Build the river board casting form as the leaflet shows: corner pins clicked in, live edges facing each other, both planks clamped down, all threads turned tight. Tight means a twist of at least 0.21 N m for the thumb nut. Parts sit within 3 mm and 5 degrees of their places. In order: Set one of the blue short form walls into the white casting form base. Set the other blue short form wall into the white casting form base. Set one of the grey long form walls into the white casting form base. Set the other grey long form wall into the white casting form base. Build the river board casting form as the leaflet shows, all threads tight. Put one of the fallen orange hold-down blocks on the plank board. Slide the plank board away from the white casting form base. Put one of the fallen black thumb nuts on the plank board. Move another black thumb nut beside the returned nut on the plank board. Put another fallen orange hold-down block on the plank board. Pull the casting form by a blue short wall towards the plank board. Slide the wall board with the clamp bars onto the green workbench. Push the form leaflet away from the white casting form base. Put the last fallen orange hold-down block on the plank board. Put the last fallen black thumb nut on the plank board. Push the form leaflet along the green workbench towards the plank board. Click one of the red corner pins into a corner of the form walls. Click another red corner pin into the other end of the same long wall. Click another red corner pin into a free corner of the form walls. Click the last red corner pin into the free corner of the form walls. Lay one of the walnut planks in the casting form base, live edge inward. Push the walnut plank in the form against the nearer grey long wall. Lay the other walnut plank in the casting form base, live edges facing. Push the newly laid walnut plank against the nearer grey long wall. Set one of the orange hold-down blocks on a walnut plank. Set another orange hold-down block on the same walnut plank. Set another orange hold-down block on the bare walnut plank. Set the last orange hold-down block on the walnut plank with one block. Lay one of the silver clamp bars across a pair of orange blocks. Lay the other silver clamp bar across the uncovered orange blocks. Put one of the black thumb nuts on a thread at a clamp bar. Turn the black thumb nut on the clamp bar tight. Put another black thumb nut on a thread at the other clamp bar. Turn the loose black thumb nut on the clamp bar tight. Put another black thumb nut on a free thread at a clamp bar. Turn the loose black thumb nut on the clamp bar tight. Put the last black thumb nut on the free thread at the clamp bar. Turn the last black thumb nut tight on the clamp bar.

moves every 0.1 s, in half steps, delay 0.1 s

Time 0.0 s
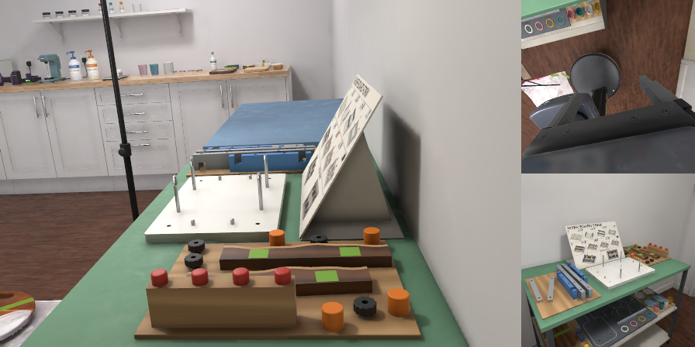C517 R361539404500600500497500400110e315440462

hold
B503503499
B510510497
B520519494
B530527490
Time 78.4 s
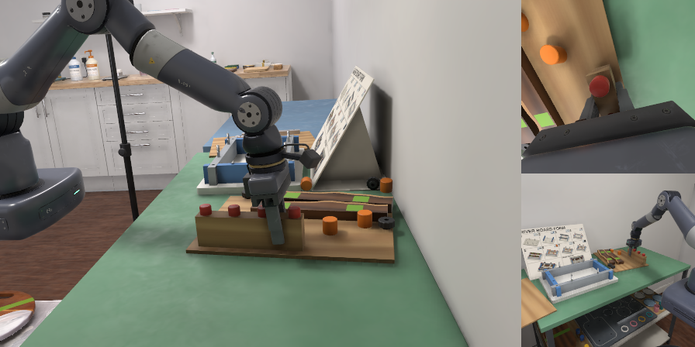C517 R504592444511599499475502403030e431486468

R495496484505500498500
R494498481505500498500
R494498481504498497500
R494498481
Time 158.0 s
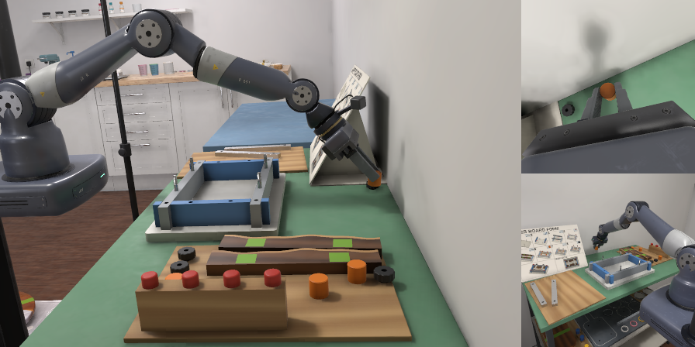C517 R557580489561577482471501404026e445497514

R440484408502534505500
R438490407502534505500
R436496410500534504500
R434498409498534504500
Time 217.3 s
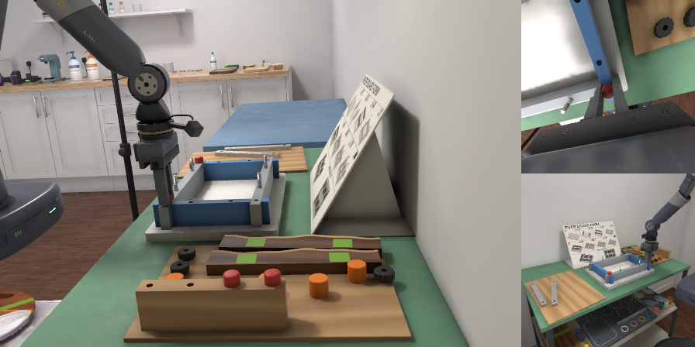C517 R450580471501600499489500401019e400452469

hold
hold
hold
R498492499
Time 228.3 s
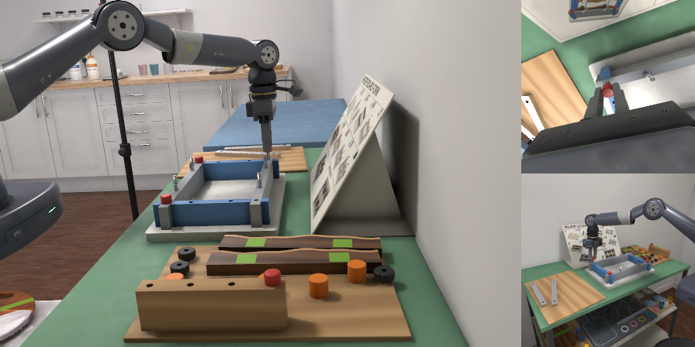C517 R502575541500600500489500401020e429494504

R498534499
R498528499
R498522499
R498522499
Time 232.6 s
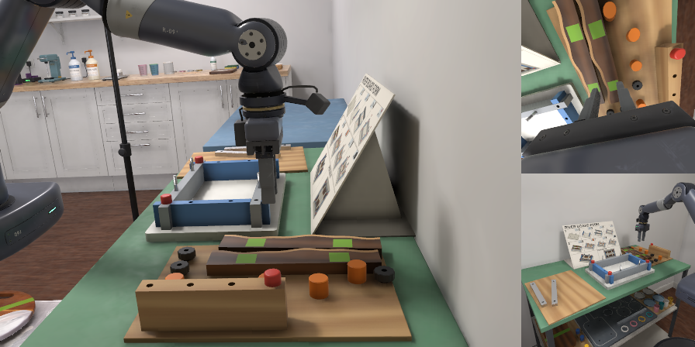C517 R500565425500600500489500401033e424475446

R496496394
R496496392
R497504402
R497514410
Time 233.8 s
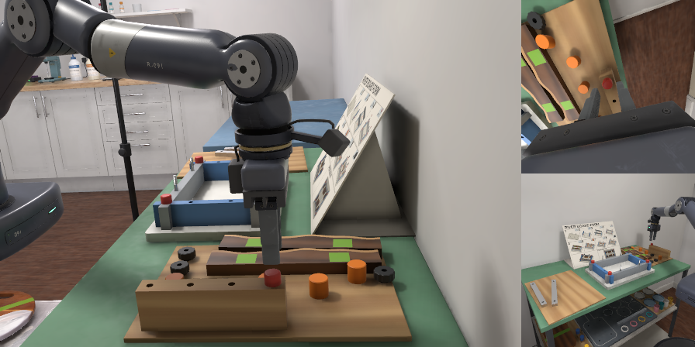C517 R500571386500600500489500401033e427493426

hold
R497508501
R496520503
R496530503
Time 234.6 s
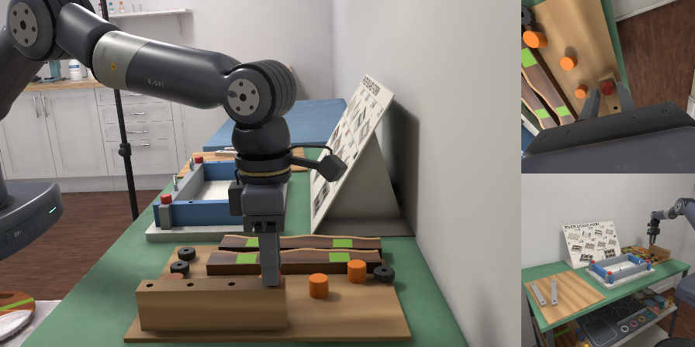C517 R499578386500600500489500401033e428494426

R497504501
hold
hold
R498498499500500500467
hold
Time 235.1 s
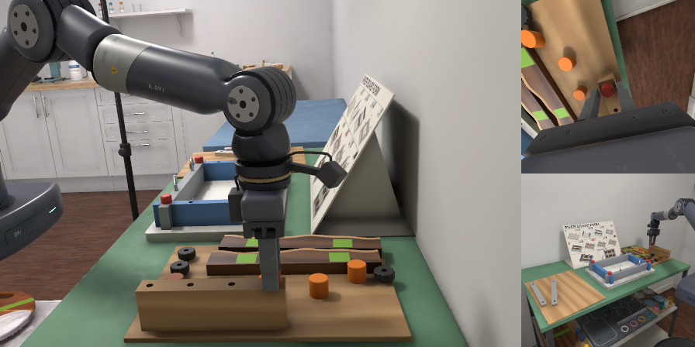C517 R499580386500600500489500401033e428495426

hold
R499498502
R499496502
R499484502
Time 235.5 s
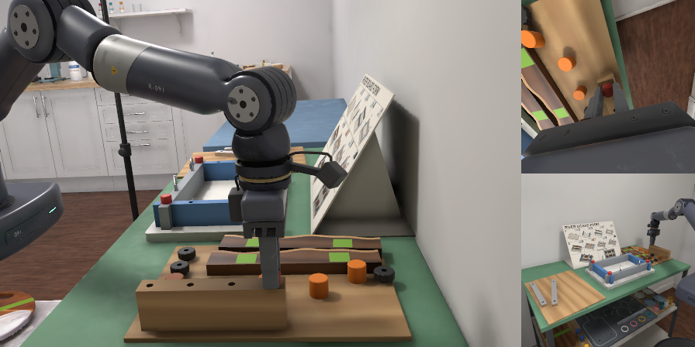C517 R499580386500600500489500401020e428495425

R497466501
R497438501
R497418501
R498418504
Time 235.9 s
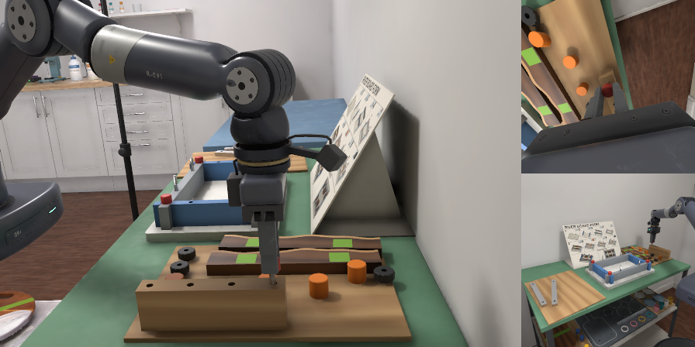C517 R499573386500600500489500401019e427492426

R498430512
R497450541
R494466569
R492482593
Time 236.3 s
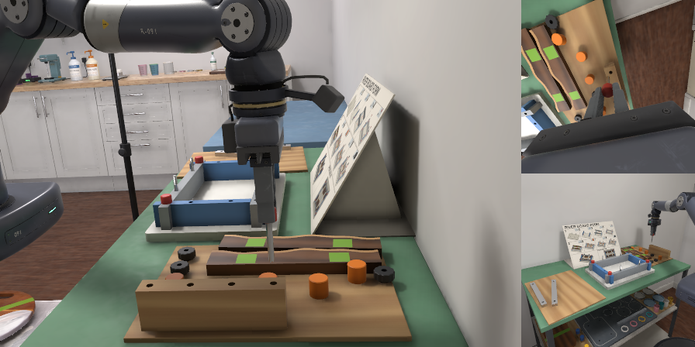C517 R499558390500600500489500401019e425485429

R493494605
R491500613
R490500610
R491500608
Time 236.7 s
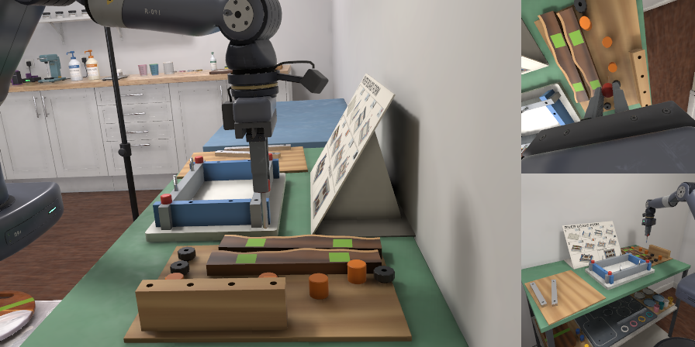C517 R497556412500600499489499401019e421473441

R492500611
R492502611
R492502611
R493500609
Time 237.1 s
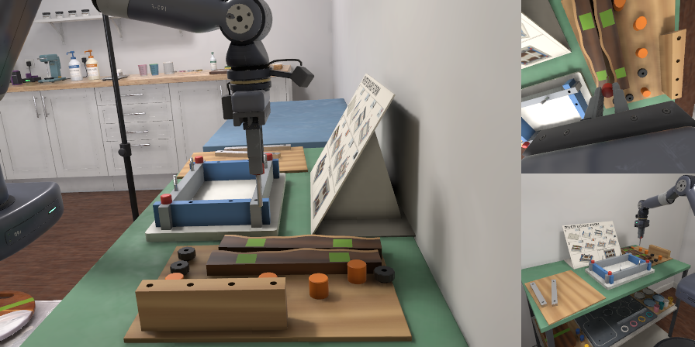C517 R496557436500600499489499401019e418467453

R490504605
R491512595
R492522581
R496526550
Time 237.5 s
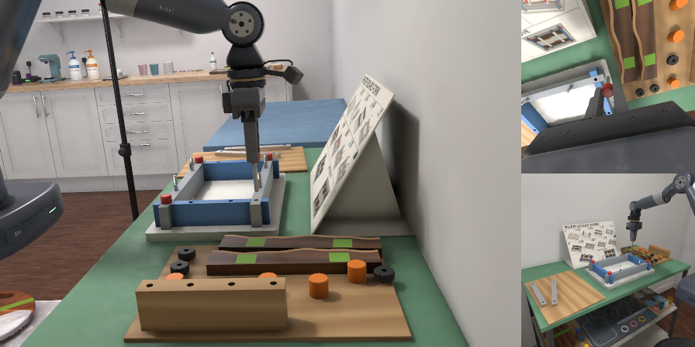C517 R494558459500600499489499401019e417464463

R498524521
R497516505
R497506501
hold
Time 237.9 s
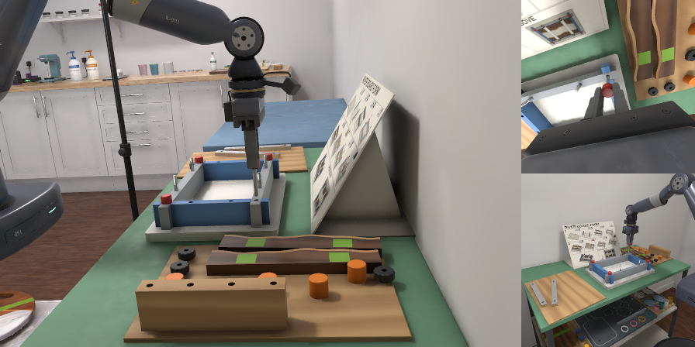C517 R494564467500600500489500401019e419466466

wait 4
R497498496
hold
hold
hold
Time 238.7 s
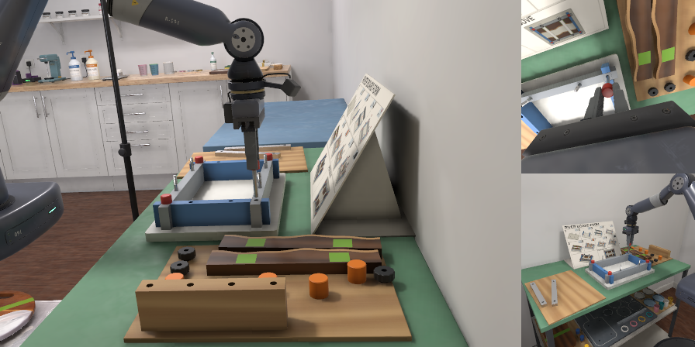C517 R494564466500600500489500401019e419466466

R498502499
R498506499
R497510501
R497514501
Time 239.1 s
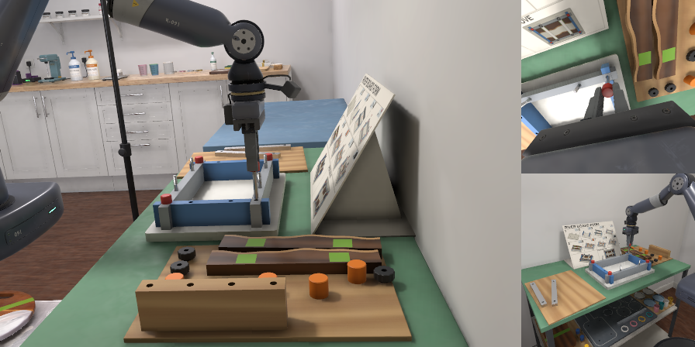C517 R494565466500600500489500401019e419466466

R498518499
R496522498
R496524498
R499526497
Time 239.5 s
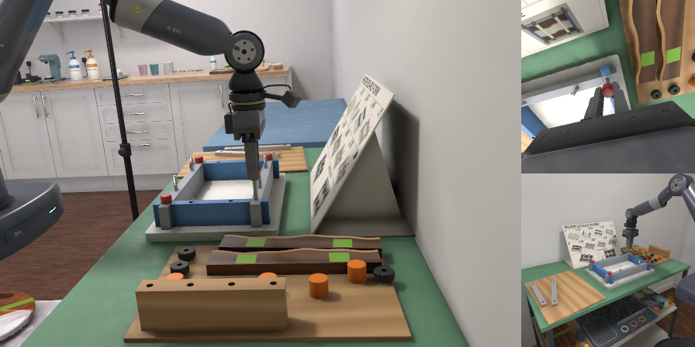C517 R494569466500600500489500401019e420467466

R499528497
R498532499
R498536499
R498542499
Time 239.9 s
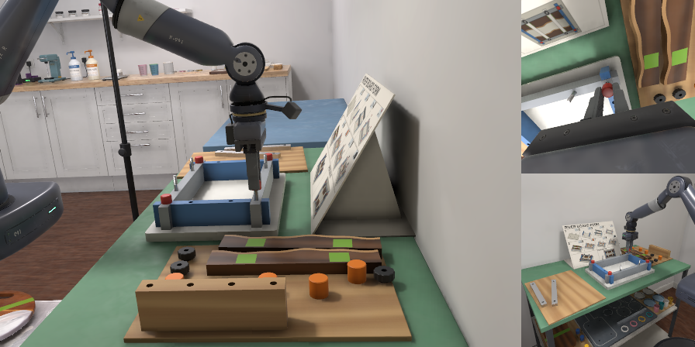C517 R494575466500600500489500401019e422469466

R498538499
R496530498
R496522498
R496522498
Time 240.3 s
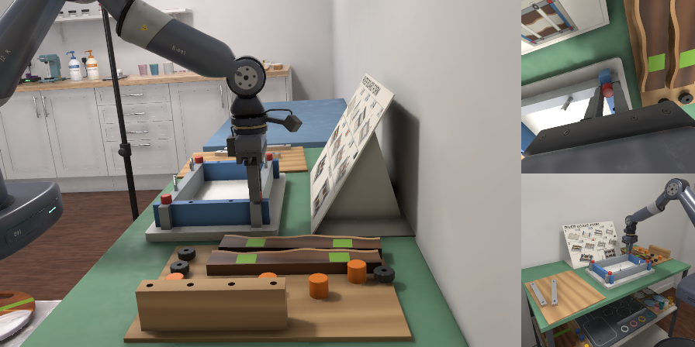C517 R494580466500600500489500401019e425472466

hold
hold
R496510498
R496498498
R496494498
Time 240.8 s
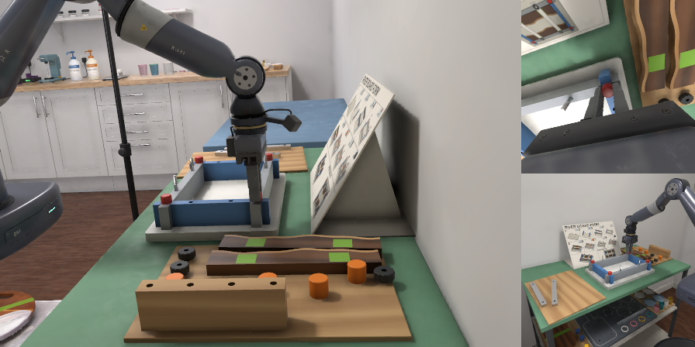C517 R494580466501600500489500401019e424472466

hold
hold
R498494499500500500532
hold
hold
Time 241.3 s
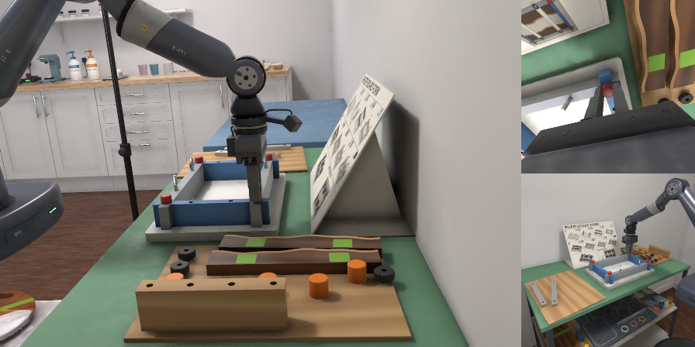C517 R494580466500600500489500401020e424472466

R498498499
hold
hold
R497492496
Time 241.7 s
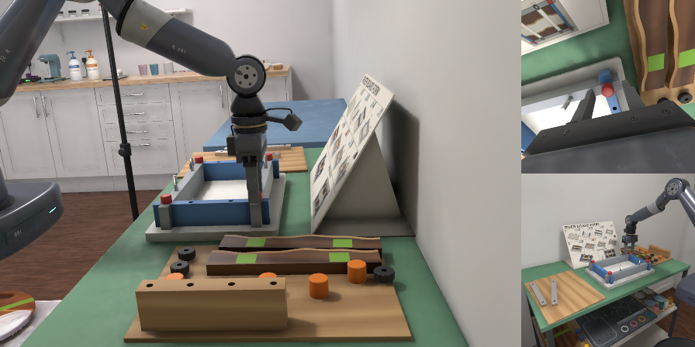C517 R494579466500600500489500401051e424472466

R498480495
R499472479
R501472455
R504484428
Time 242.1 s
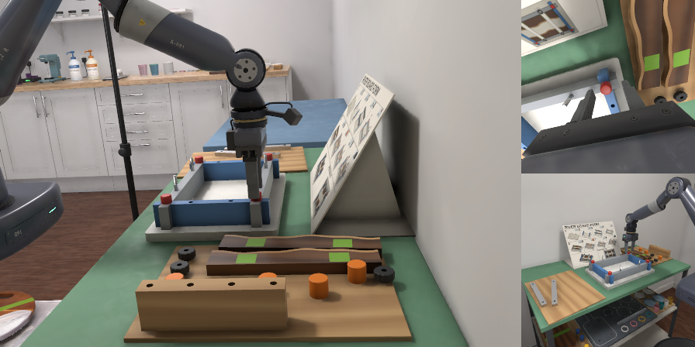C517 R494576464500600500489500401051e423470465

R507498404
R509510392
R509516392
R508522398
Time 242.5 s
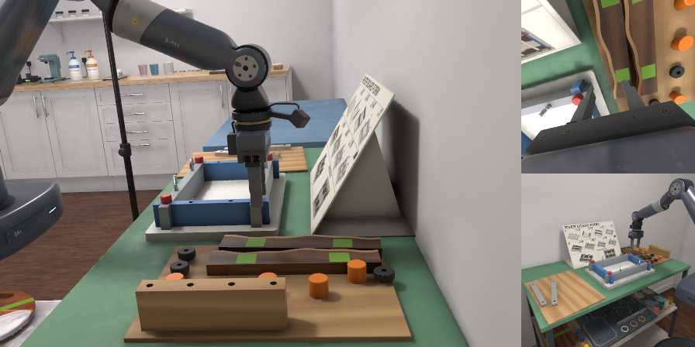C517 R496575445500600500489500401051e424472456

R505530408
R504534432
R501530464
R500520487
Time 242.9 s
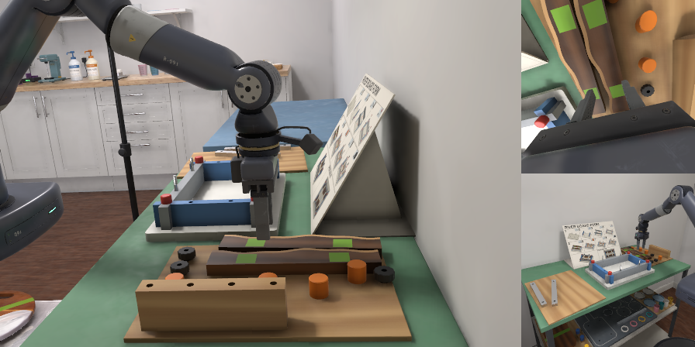C517 R498581426500600500489500401051e427479446

R497512496
hold
hold
R500498500
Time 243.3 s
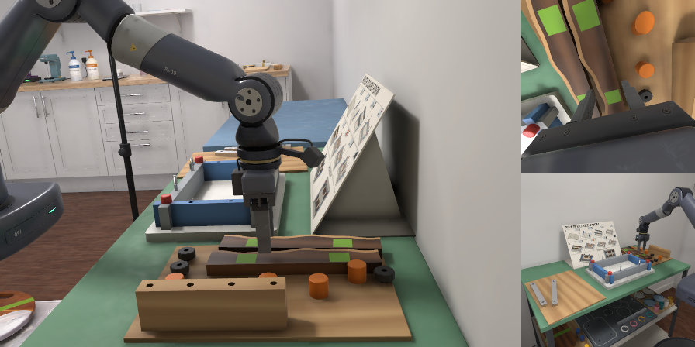C517 R498585424500600500489500401051e428481445

R500498500
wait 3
R499498502
hold
hold
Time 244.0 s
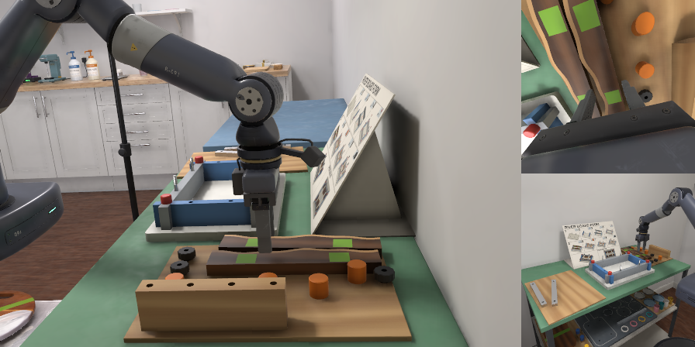C517 R498584424500600500489500401051e428481445

hold
R498510499
R498520499
R497524501
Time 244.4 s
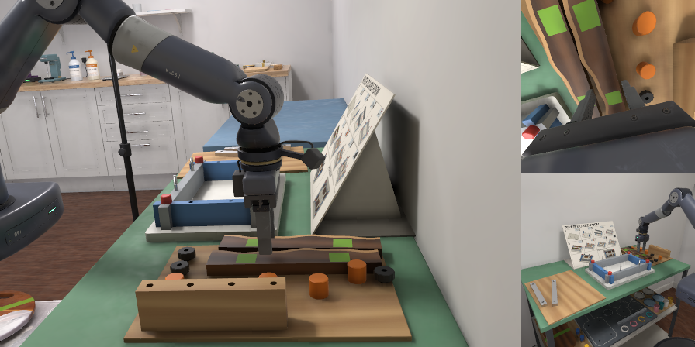C517 R498586424500600500489500401051e429482445

R497522501
R498518499
R498512499500500500500
R498510499
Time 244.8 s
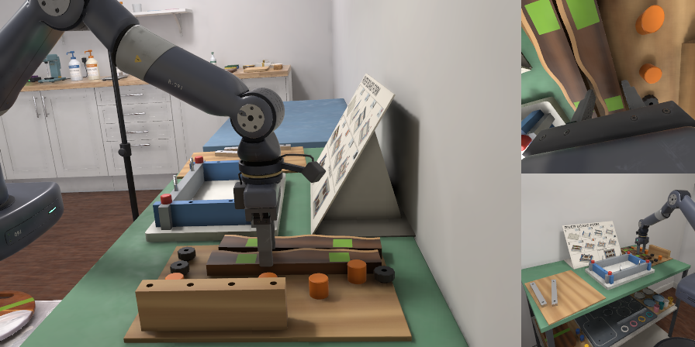C517 R498591424500600500489500401051e430484444

R497512501
R497512501
R498512499
R500508500
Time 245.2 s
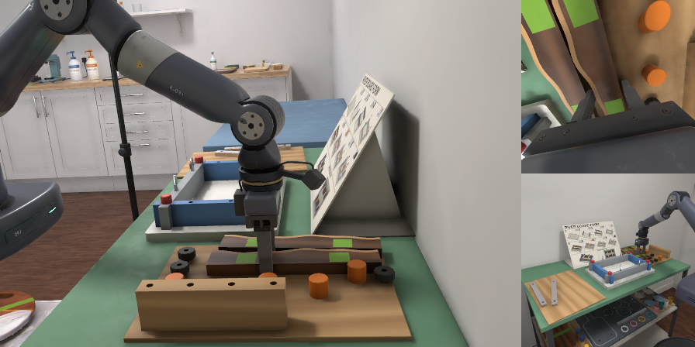C517 R498593425500600500489500401051e431486444

R500504500
hold
hold
hold
R498500499500500500460
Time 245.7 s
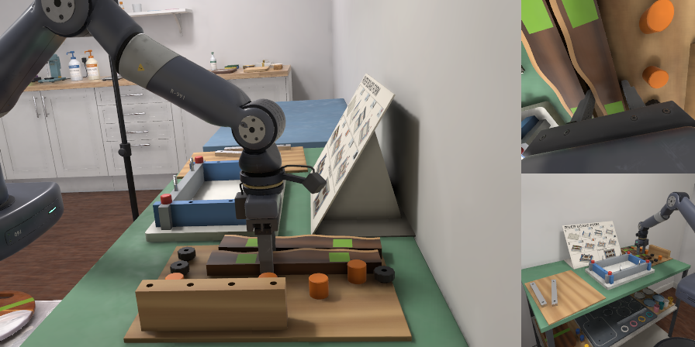C517 R498595425500600500489500401051e432487444

R498500499500500500460
R498498499500500500460
R497498501500500500490
R497492501500500500490
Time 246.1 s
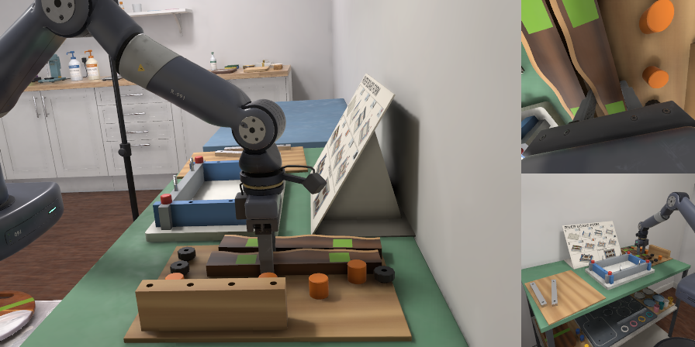C517 R498595424500600500489500401045e432487444

R497478501500500500490
R498456499
R496432500500498500500
R487426502500492500500
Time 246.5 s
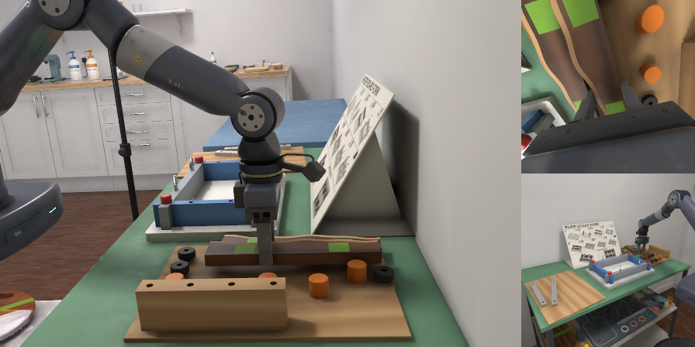C517 R498588424499600500489500401045e430484444

R478428504501482498500
R467444508501474498500
R460460513500468500500
R460472520500464500500
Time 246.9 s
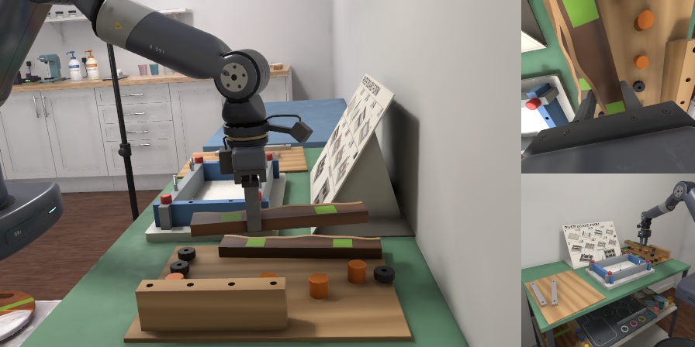C517 R492575426500600500505500400045e423474446

R462480525500464500500
R466486527500464500500
R468490531500464500500
R472492537500464500500
